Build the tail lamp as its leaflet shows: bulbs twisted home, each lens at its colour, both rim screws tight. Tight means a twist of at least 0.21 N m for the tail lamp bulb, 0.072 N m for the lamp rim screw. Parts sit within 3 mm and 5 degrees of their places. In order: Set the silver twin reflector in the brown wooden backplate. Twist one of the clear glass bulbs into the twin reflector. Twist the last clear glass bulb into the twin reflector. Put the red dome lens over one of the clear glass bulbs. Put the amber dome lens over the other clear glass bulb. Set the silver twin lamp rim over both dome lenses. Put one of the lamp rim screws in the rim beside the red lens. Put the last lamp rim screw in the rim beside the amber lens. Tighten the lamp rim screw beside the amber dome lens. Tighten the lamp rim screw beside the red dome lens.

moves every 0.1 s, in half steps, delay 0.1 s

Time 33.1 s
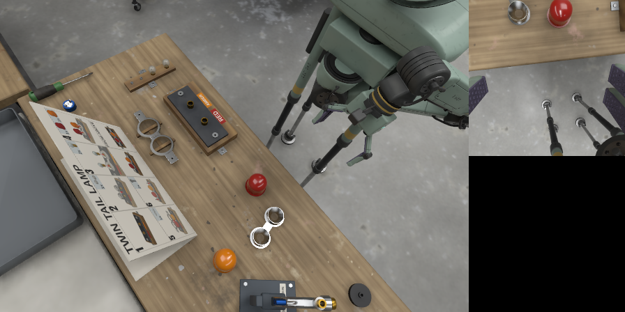C564 R578656338466593484447495585120e672648365

hold
Re498508488
Re493520469
Re489526459
R497504496500496500460e488522461
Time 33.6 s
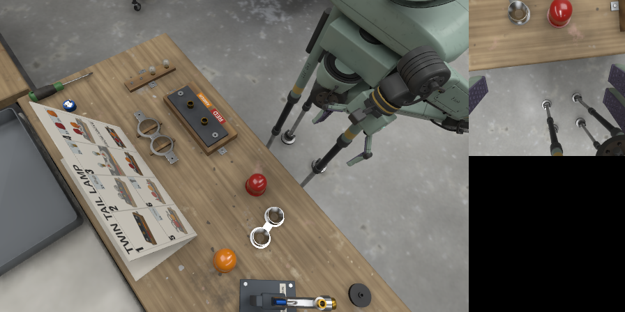C564 R578656338466593484447495585120e671651360

R487514484499482496500e487494480
R475528470499466494500
R460544452499448492500e474440502
R450554439494434491500e457444473
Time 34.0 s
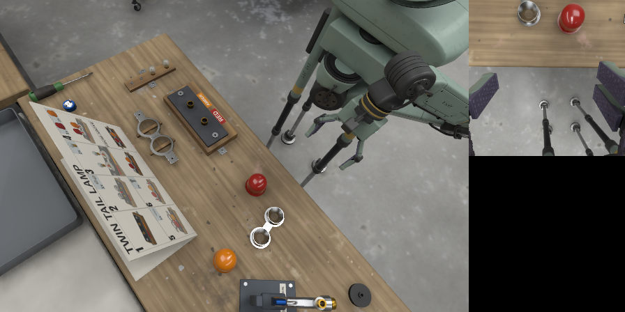C564 R574660333472594479433497574098e669649358

R444560432491426493500e436466431
R442564430486422498500e420488406
R442562430482424501500e410504399
R442560432478426504500e404504408
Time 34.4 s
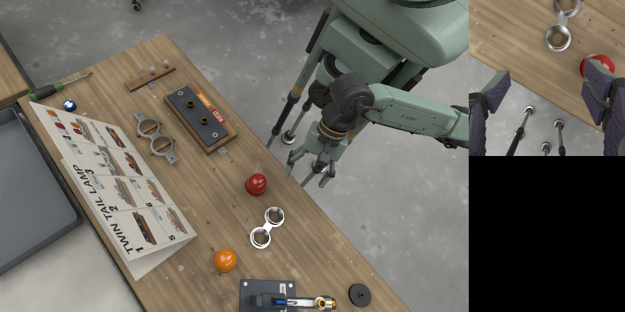C564 R563673319492593463404504529080e656641346

R445562438475432506500e409496430
R455558449477444506500e423496448
R475552470485466505500e452508465
R488542486492486503500
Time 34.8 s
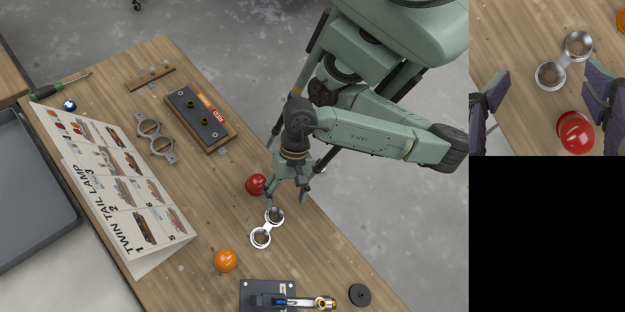C564 R552686307510586449402501482080e635641329

R497524496496496503500
hold
hold
R500504500500502500488
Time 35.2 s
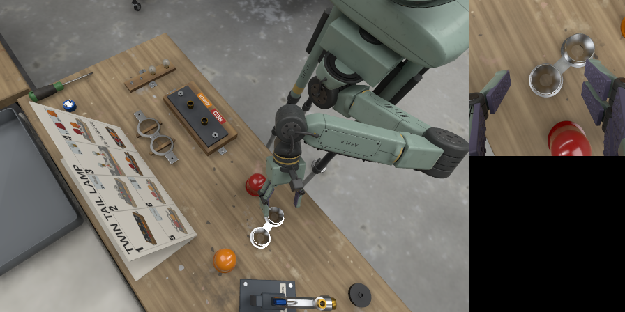C564 R552689306510585448402500481080e635642328

R501520504
R501538508500500500500
R501554504
R501560496
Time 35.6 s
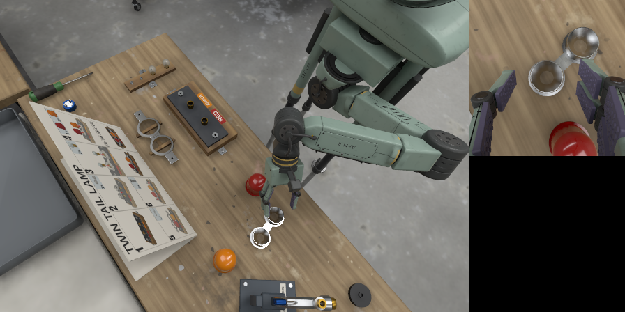C564 R552695307510585448402500481068e635643327

R504554489
R504544487
R503524491
hold
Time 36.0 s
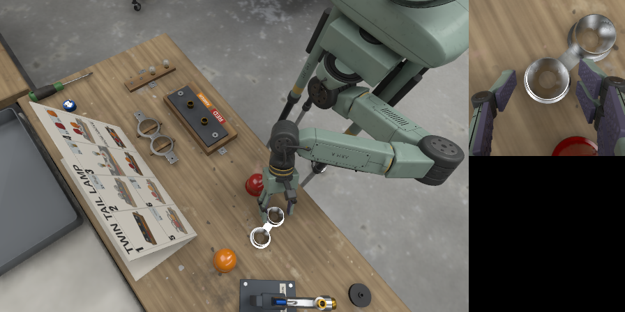C564 R552706305510585448402500481068e636648325

hold
R500500500500500500470
hold
hold
hold
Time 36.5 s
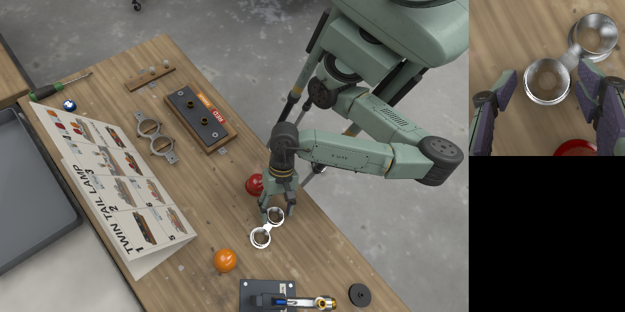C564 R552706305510585448402500481063e636649325

hold
hold
hold
hold
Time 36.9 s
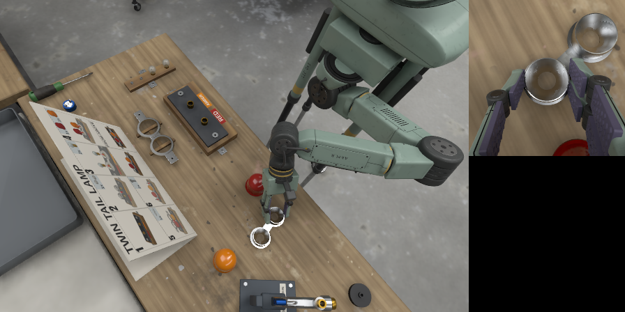C564 R552706305510585448402500481048e636649325

hold
hold
R499478506
R496452513
R490426526502506500500
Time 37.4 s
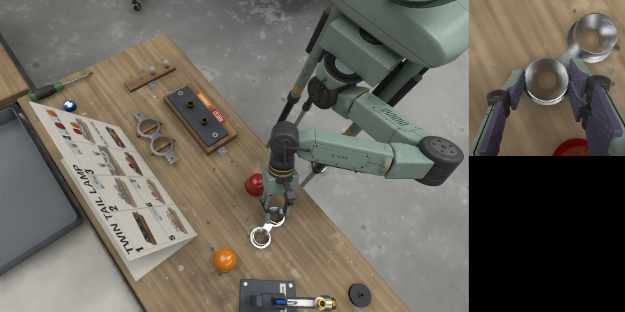C564 R552704305510585448402500481048e636648326

R480416540506514497500
R463426557513532494500
R445444574519550493500e465498483
R433462584521564494500
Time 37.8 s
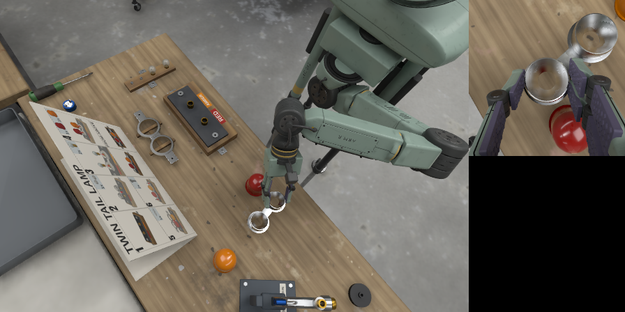C564 R547687315504588452400503498048e631642326

R427476587521570494500
R424482592518576497500
R424486592514576502500
R424490594511578506500
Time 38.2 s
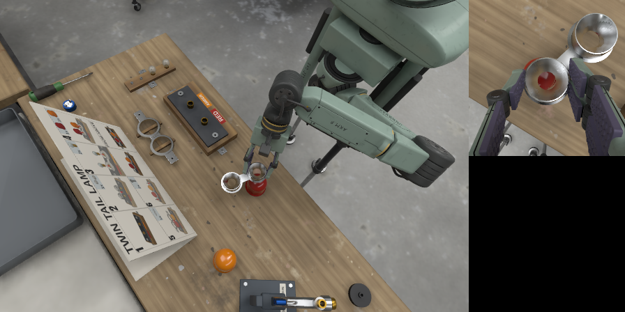C564 R533682331489593465409504541048e623644322

R424492592510578509500e432540469
R422494594504578512500e426542470
R424498592500576514500e425542474
R426500591497576519500
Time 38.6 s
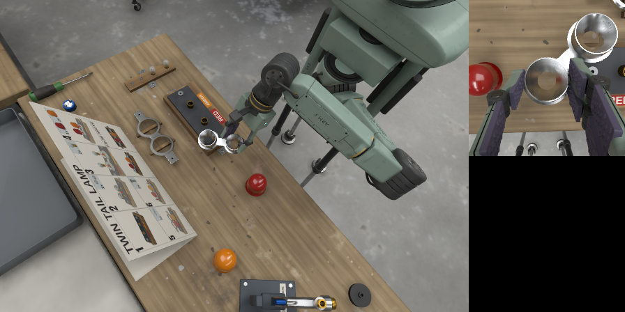C564 R515680353467593484451497587048e605653314

R427504589493574521500
R434518580491564522500
R448530565493550519500
R468538540496532513500
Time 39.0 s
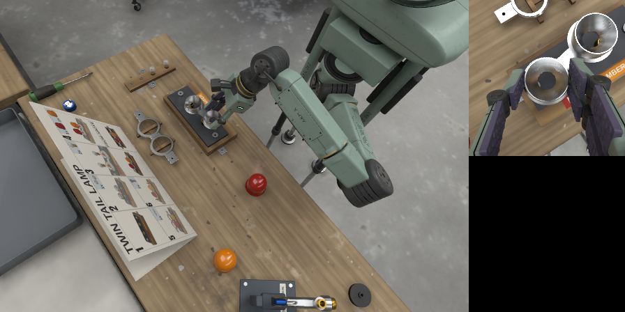C564 R503681369452588499493498600048e594659312

R488536514499512506500
R498524502
hold
hold
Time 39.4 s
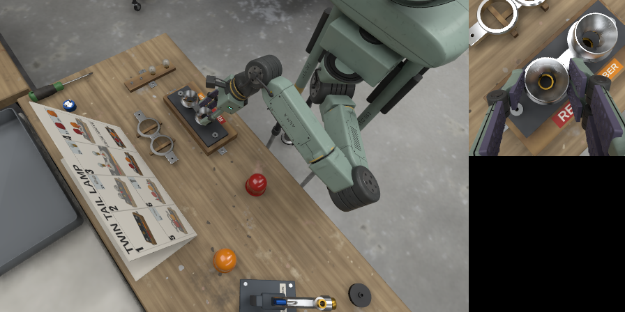C564 R499688374447585504508500600048e591665311

hold
R500502500
R500508498500502500500
R500510498
R500510498
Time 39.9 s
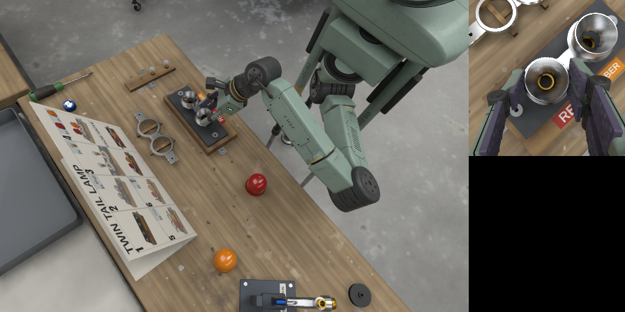C564 R499689374447585504508500600048e591665311

R500510500
R500512500
R500512500
R500510498
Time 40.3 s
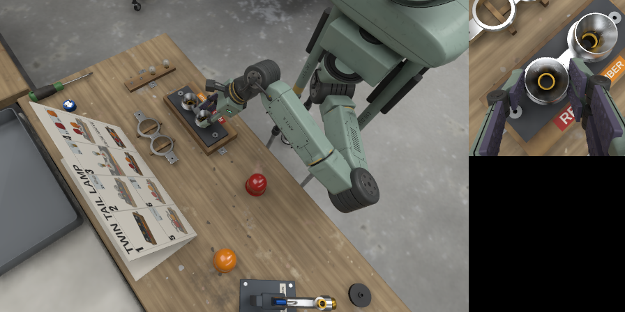C564 R499692374447585505508500600048e592667311

R500510498
R500510500
R500510500
R500510500
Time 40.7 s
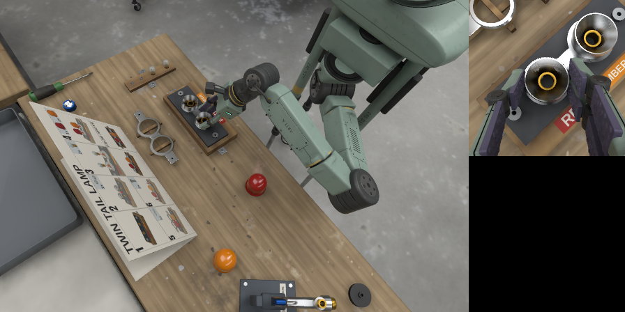C564 R498694374447585505508500600048e592668310

R502510500
R500510500
R500508500
hold
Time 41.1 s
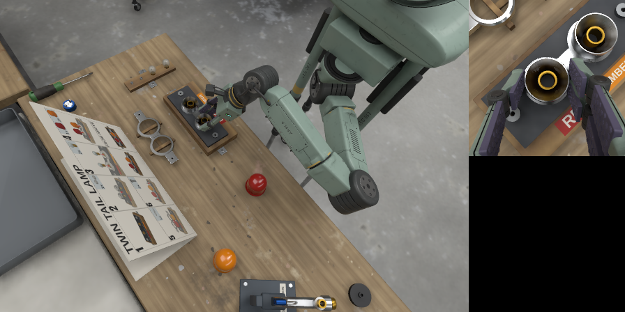C564 R498696374447585504508500600048e593669310

hold
R500500500500500500500
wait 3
R500500500500500500514
hold
hold
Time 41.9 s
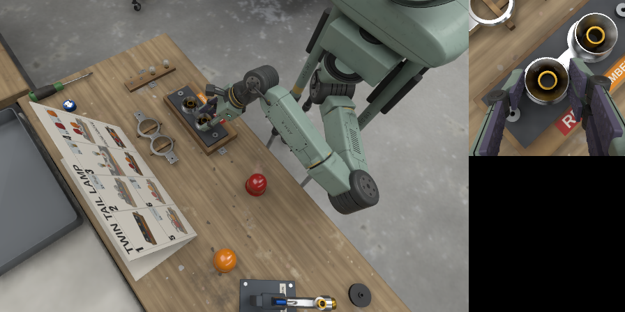C564 R499696374447585504508500600049e593669310

hold
hold
hold
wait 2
R506478501
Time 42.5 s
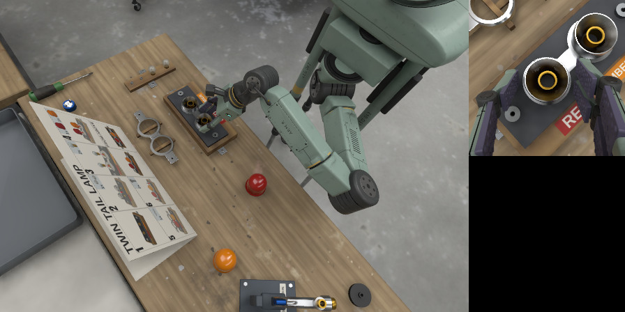C564 R499696374447585504508500600062e593669310

R507452505502500498484
R491436522501498492500
R469438544500498486500
R440456567498498478500
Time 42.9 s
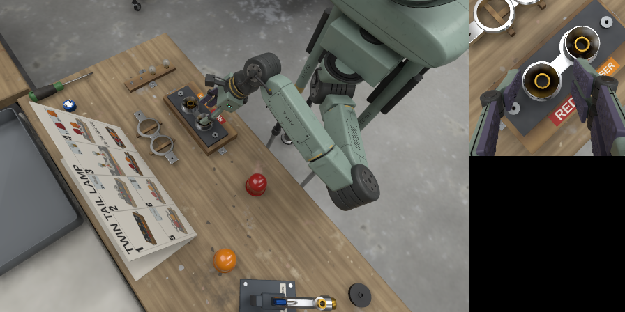C564 R498686377450587504508499600053e590663311

R422480580498498474500
R413496587498498474500
R411500588500498474500e355464581
R413504585500498474500e348502588
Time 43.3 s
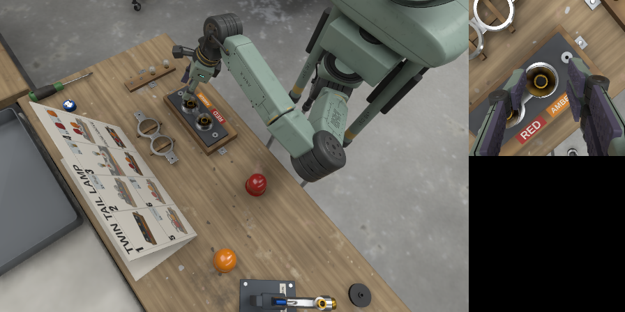C564 R479681396470595503506499600046e555644327

R413510585498496474500e360512596
R413514587498496474500
R415518585498498476500
R420522580498498478500
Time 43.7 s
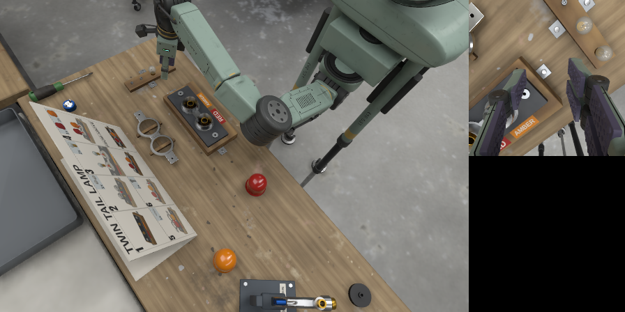C564 R463683412488599501504499600046e533646343

R430528568497498480500
R455536544498498488500e461510569
R477540520e482512527
R494526501
